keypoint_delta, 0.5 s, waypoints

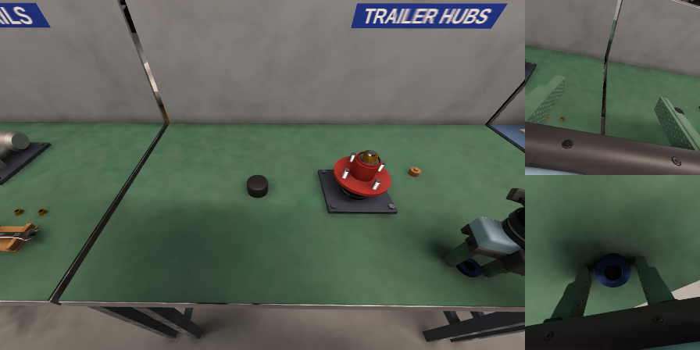R 418 415 157, 0 100 1, 95 0 -30, 55. L -441 39 132, 11 38 92, 99 -2 -11, 110. Base. Camera 428, 0 71 70, 100 0 0

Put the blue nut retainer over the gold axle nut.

R500499501524500492475500507 B500500500
